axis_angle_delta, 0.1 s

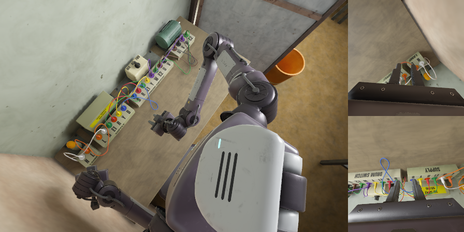R 360 -94 967, 64 0 -76, -1 100 0, 30. L 386 249 1050, 21 0 -98, 68 71 15, 24. Base. Camera 173 60 1939, 11 -23 -97, -80 -59 5

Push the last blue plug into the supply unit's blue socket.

right position: 0.1 0.1 0.0; rotation: -0.13 0.90 -0.41 0.2
left position: 0.0 0.0 0.0
base: 0.0 0.0 0.0
